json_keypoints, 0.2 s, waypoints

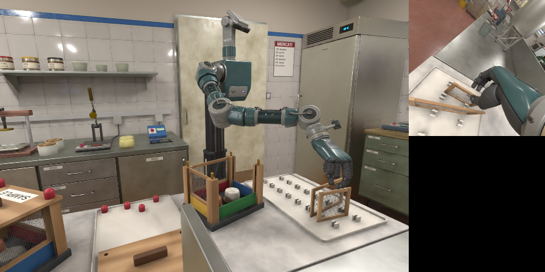R 726 -133 127, 5 -2 -100, 96 -29 6, 15, tips 15 32 125, 24 62 125, 6 62 126, -10 40 66, -21 40 59. Base. Camera 1026 -808 406, -82 53 -19, 55 84 -2
{"arm": {"points": [720.0, -131.0, 246.4, 709.2, -128.2, 125.6, 743.1, -138.3, 127.6], "thumb": [14.7, 31.7, 124.7], "index": [23.9, 62.0, 125.3], "middle": [5.9, 62.2, 125.7], "ring": [-10.0, 40.2, 65.8], "little": [-21.3, 39.6, 59.1]}, "base": [0.0, 0.0, 0.000]}

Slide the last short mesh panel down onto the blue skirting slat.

{"arm": {"points": [720.0, -131.5, 244.4, 709.4, -128.8, 123.6, 743.3, -138.9, 125.6], "thumb": [14.9, 32.1, 124.8], "middle": [5.8, 61.5, 125.7], "ring": [-10.0, 40.3, 65.5], "little": [-21.0, 39.6, 59.1]}}
